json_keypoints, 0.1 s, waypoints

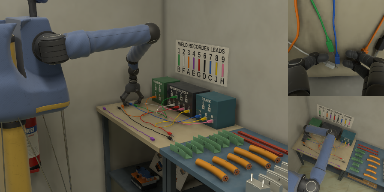R 768 214 7, 4 21 -98, -98 21 0, 41, tips 0 -31 159, 15 35 160, -15 30 160. Base. Camera -502 -1916 739, 52 81 -26, 84 -55 -2
{"arm": {"points": [762.7, 188.7, 124.3, 797.6, 207.3, 7.0, 738.1, 220.0, 7.1], "thumb": [0.0, -31.1, 158.6], "index": [15.2, 34.7, 159.6], "middle": [-15.2, 29.8, 160.0]}, "base": [0.0, 0.0, 0.000]}

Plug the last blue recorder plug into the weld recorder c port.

{"arm": {"points": [762.5, 188.8, 150.7, 797.0, 207.1, 33.5, 739.4, 220.0, 33.4], "thumb": [0.0, -30.9, 158.6], "index": [15.2, 30.8, 160.5], "middle": [-15.2, 29.6, 160.1]}, "base": [0.0, 0.0, 0.001]}
